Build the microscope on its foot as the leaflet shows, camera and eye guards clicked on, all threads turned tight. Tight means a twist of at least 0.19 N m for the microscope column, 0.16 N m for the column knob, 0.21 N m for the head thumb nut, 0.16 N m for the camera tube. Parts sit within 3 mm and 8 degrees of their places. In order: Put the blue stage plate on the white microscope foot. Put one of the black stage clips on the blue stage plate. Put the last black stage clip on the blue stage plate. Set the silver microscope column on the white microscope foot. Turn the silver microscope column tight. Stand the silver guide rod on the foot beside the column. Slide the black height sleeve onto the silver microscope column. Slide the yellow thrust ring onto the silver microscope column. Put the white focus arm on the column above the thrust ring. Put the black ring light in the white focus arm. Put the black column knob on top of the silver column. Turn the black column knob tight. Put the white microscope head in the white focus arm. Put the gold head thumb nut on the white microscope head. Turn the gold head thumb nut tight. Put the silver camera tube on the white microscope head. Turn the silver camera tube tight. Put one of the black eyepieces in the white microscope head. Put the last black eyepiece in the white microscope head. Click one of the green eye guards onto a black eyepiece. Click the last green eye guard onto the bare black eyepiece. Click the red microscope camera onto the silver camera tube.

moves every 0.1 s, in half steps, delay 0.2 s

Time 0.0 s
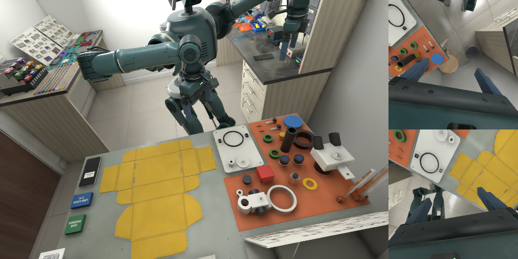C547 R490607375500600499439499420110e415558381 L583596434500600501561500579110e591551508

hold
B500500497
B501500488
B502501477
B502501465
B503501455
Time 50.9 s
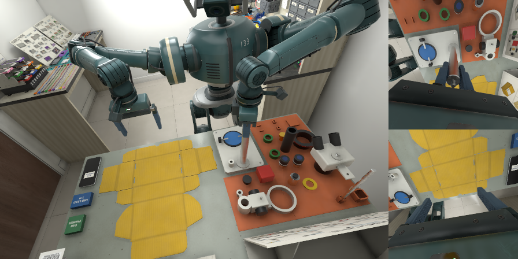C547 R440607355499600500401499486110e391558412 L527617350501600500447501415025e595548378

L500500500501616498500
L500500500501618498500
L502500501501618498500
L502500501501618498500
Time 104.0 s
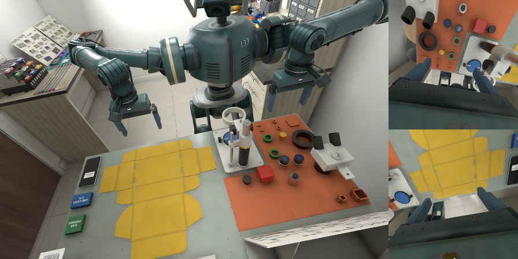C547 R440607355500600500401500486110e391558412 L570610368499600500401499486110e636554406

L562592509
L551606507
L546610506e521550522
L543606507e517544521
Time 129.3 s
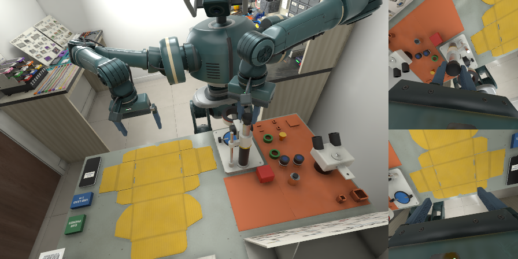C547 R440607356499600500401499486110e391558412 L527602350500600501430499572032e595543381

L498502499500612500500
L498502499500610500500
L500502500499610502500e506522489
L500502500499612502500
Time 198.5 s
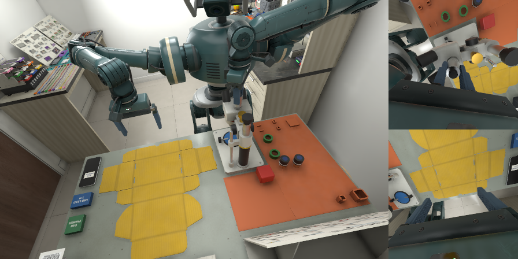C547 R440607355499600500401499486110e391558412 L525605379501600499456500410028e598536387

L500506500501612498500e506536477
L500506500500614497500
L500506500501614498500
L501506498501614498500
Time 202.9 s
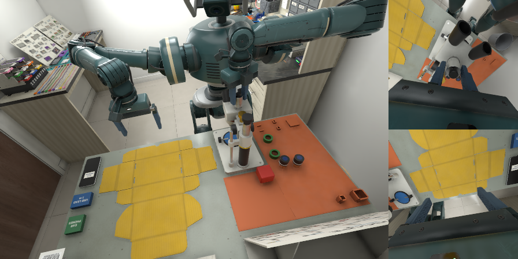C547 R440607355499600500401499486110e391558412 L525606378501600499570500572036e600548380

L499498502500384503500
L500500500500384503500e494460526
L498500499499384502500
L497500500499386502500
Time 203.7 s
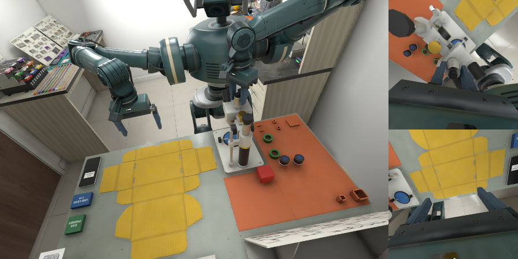C547 R440607355499600500401499486110e391558412 L525606379501600499424501565036e596530392

L499500502499384502500
L500500500499386502500
L500500500500386503500e468462546
L500500500500386503500
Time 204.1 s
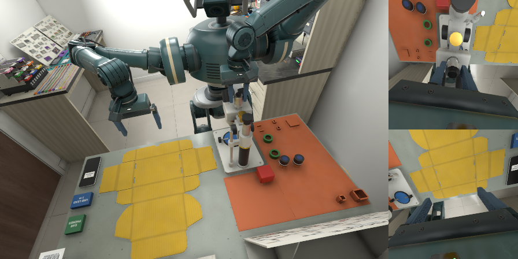C547 R440607355499600500401499486110e391558412 L525606379501600499404501473036e590521401

L499498502499410502484e477478528
L499500502500458500500
L500500500500490500500
hold
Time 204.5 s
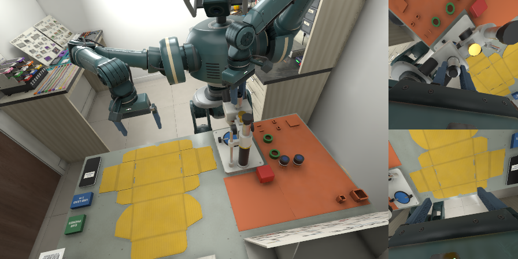C547 R440607355499600500401499486110e391558412 L525606379501600499430500429029e585516407

L501500498500526500500
L501500498500570500500
L500500497501602498500
L500500497501610498500
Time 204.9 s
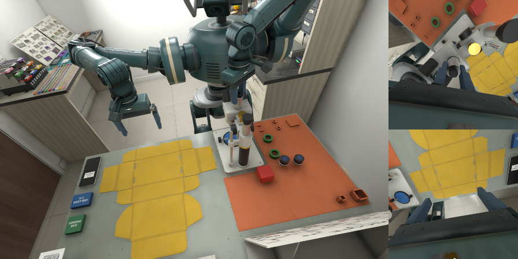C547 R440607356499600500401499486110e391558412 L525606379501600499415500447028e588518404

L500500497500610497500
L500500497500610497500e523538462
L500500497501610498500
L500500497501610498500
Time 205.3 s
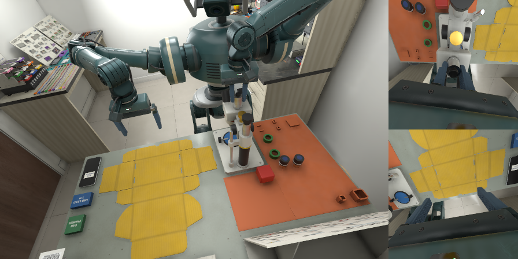C547 R440607355499600500401499486110e391558412 L525606379501600499404501527028e594527395

L500500497500612497500e515536468
L500500497500612497500
L500500497500610497500
L500500497500610497500e508538473
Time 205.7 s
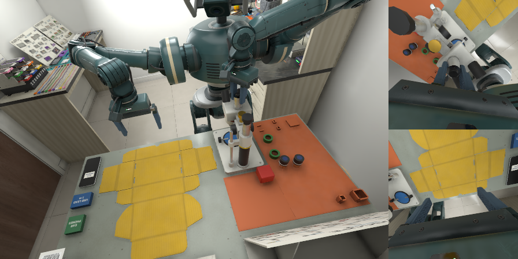C547 R440607355499600500401499486110e391558412 L525606379501600499466501594028e598536387

L498502499500612497500
L498502499500612497500e503534477
L500500500500610497500
L500502500500610497500
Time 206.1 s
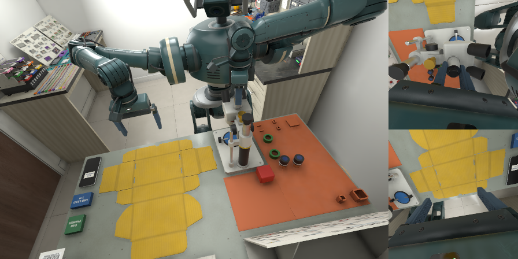C547 R440607355499600500401499486110e391558412 L525606379501600499537500593028e599544382

L500502500501610498500
L500500500501612498500e498532483
L500502503500612497500
L500502503500610497500
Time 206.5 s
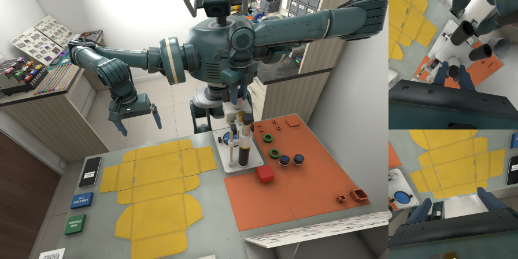C547 R440607355499600500401499486110e391558412 L525606378500600499594500534028e600552377

L502502501501612496500
L502502501501612496500e494526488
L502502501501610496500
L503502503501610496500
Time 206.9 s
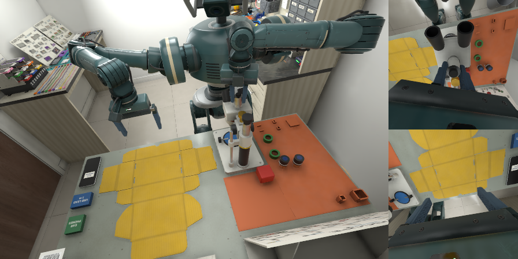C547 R440607355499600500401499486110e391558412 L524606378500600499588500453028e599559374

L504502501501610496500
L503502500500610497500
L503502500500586497500e494514495
L501502498500542497500
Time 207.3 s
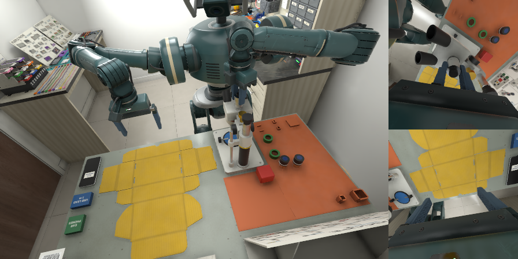C547 R440607355500600500401499486110e391558412 L525606379500600499525499403028e598567372

hold
hold
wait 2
L501502498500500497510
L501502498500500497507
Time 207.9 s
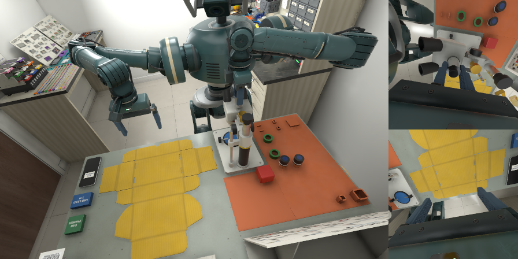C547 R440607355499600500401499486110e391558412 L525606379500600499506499400028e598567371

L501500498500498500500
hold
L500500500500496500500
L500500500500460500500
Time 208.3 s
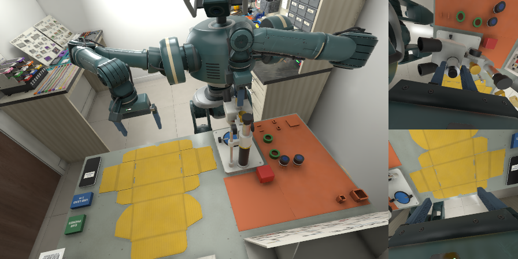C547 R440607355499600500401499486110e391558412 L525606379501600499506499400035e598567371

L498500499499414502500
L500500500499388502500
L499500502499384502500
L499500502500384503500e504464514
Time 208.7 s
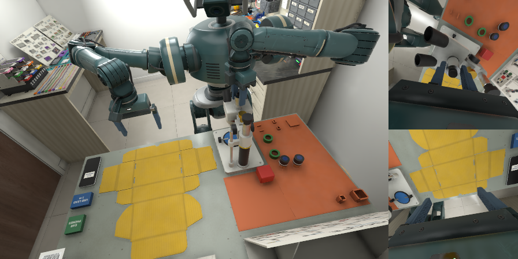C547 R440607355499600500401499486110e391558412 L525606379501600499565499424035e598563373

L500500500500382503500
L500498500499382502500
L500498500499382502500
L500500500500384503500e503464518
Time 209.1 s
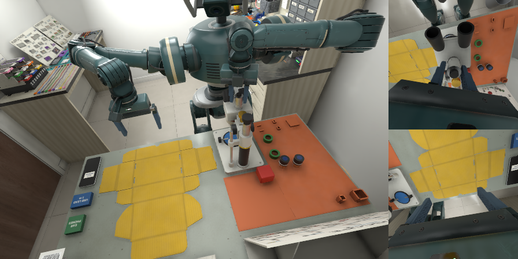C547 R440607355499600500401499486110e391558412 L525606379501600499600499491035e599556375

L500500500500384503500
L500500500499382502500
L500500500499384502500e498460522
L499500502500384503500
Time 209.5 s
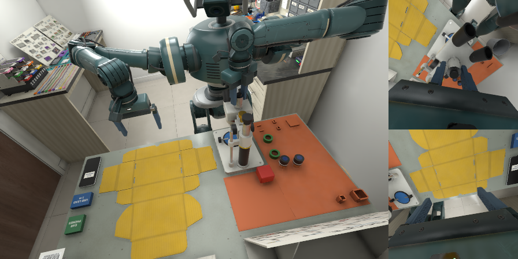C547 R440607355499600500401499486110e391558412 L525606379501600499569500572035e600548379

L499500502500384503500
L500500500499384502500e493458528
L500500500499382502500
L499498502499384502500
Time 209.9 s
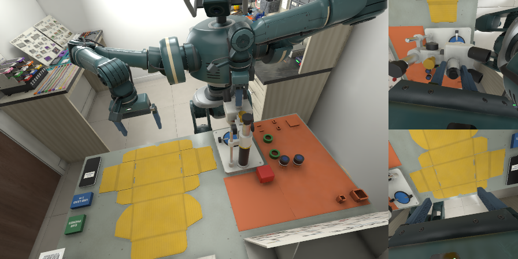C547 R440607355499600500401499486110e391558412 L525606379501600500489501599035e599539385

L500498500499384502500
L498500499499384502500e484456536
L500500500499382502500
L499500502499382502500
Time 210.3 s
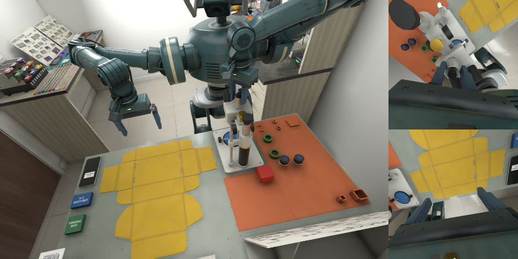C547 R440607355499600500401499486110e391558412 L525606378501600499416501554035e596530391

L499500502500384503500e476458542
L499500502500384503500
L499500502499384502500
L500500500499384502500
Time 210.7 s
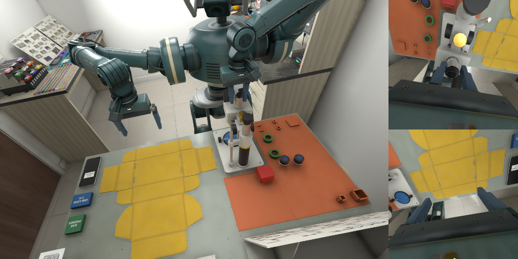C547 R440607355499600500401499486110e391558412 L525606379501600499409500458035e590521401

L500500500499388502484e474478533
L500500500500422500500
hold
L498500499500494500500
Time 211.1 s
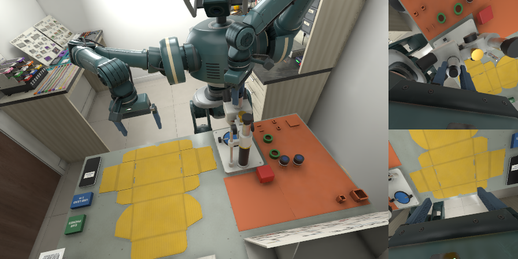C547 R440607355499600500401499486110e391558412 L525606379501600499455500411029e585516408

L500500500500504500500
L500500500500540500500
L501500498501586498500
L500500497501612498500
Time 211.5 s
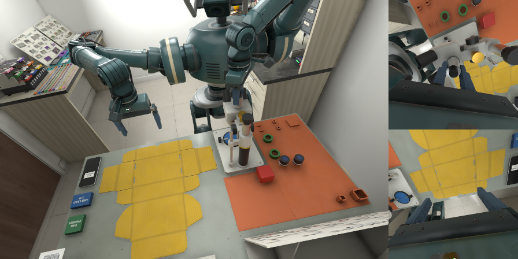C547 R440607355499600500401499486110e391558412 L525606379501600499445500417029e586517407

L500500497501618498500
L500500497501616498500
L500500497501616498500
L501500496501618498500
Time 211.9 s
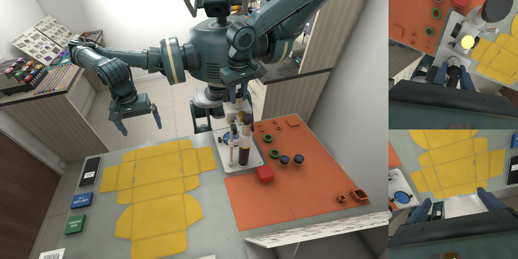C547 R440607356499600500401499486110e391558412 L525606379501600499401501487029e593525396

L499500494500618497500
L498500496500616497500e512538469
L498500496501616498500
L500500497500618497500
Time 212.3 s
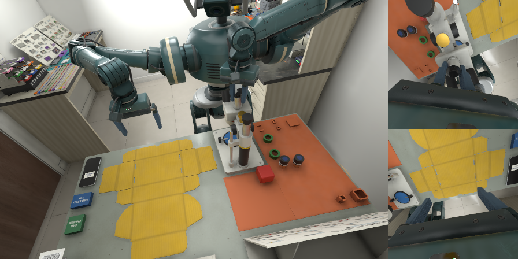C547 R440607355499600500401499486110e391558412 L525606379501600499427501569029e597535388

L500500497500618497500e507538472
L500500497500618497500
L498500499500616497500
L498500499500616497500e501534480
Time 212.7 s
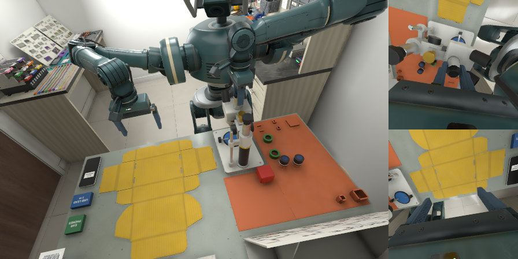C547 R440607355499600500401499486110e391558412 L525606379501600500518500598029e600544382

L500500500500618497500
L499500502500618497500
L499500502500618497500e497532482
L500500503500618497500
